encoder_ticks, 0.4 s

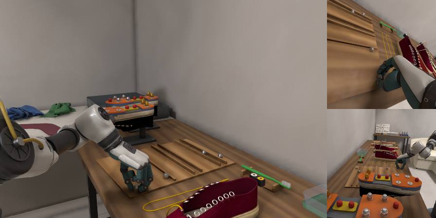R joints -22 28 106 -12 -83 94, 268 -462 23, 1 0 -100, 16 -99 0, 15, tips 15 31 124, 24 62 126, 6 61 125, -10 41 66, -21 39 60. Torso joints 419. Base. Camera -403 -687 418, 95 20 -24, 21 -98 -1
1800,2366,3254,1917,1108,3114,15,15,31,124,24,62,126,6,61,125,-10,41,66,-21,39,60,419,0,0,2048

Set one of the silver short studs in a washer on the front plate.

1800,2365,3252,1918,1109,3113,0,15,36,124,23,56,125,6,57,125,-10,41,66,-21,39,60,419,0,0,2048
